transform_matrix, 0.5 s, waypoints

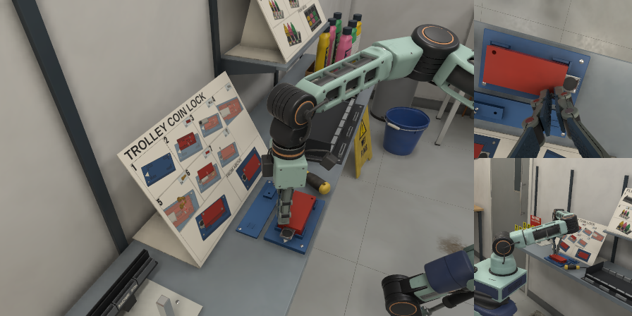R 558 -45 56, 0 0 -100, -17 99 0, 8. Camera 585 472 615, 11 -78 -61, -99 -12 -3
matrix: -0.986 -0.168 -0.001 0.558 -0.168 0.986 0.001 -0.045 0.001 0.001 -1.000 0.056; gripper: 0.008

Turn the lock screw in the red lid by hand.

matrix: -0.643 0.766 0.005 0.558 0.766 0.643 0.000 -0.045 -0.003 0.004 -1.000 0.056; gripper: 0.000
